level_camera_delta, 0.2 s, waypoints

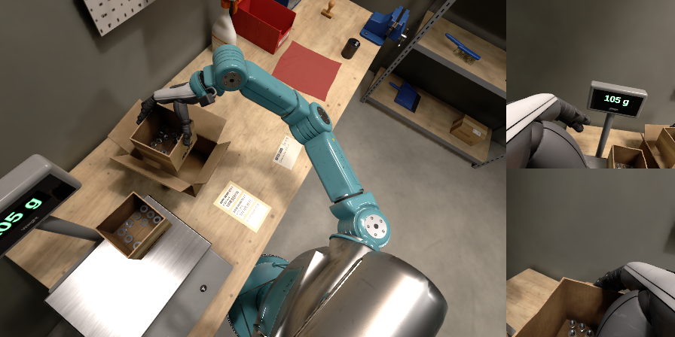R -138 523 304, -24 82 -52, -91 0 41, 96, tips 15 -13 122, 21 108 123, 4 103 125. L -133 323 -135, 20 66 73, 98 -7 -21, 96, tips 15 12 123, 21 -106 124, 4 -106 125. Camera 1678, 14 91 38, 99 -15 0

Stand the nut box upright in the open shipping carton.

R499535523500501500493t499504501i499491503m501493500 L500500500500500500500
